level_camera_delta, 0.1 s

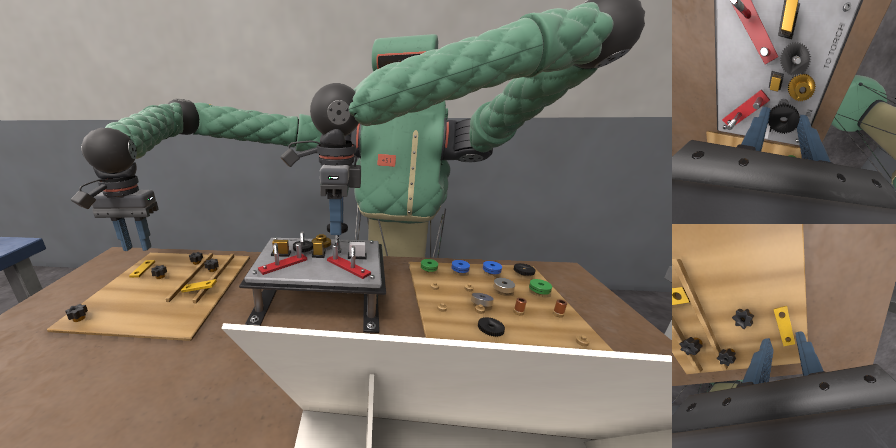R -452 310 644, 0 100 0, -100 0 -1, 32. L -1 237 577, 0 100 0, 9 0 100, 38. Camera 376, 0 38 92, 100 1 0

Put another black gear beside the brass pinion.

R499500500500500500500 L500503500500500500490
